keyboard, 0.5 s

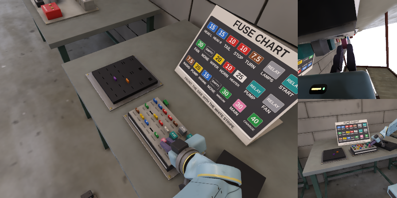R 57 513 247, -48 53 70, -83 -1 -56, 10. Base. Camera 585, 1 78 63, 100 -2 0

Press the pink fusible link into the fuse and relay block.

> f10 s1 i1 x9
